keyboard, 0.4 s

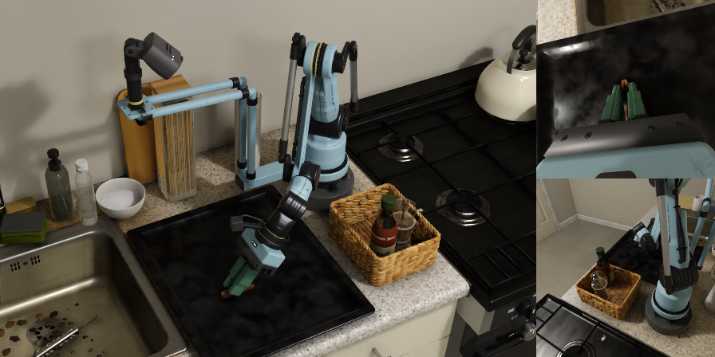R -37 1355 1281, -54 79 -29, -47 0 88, 14. Camera 1383, 2 64 77, 100 -2 0

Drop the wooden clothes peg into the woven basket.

> r6 x14
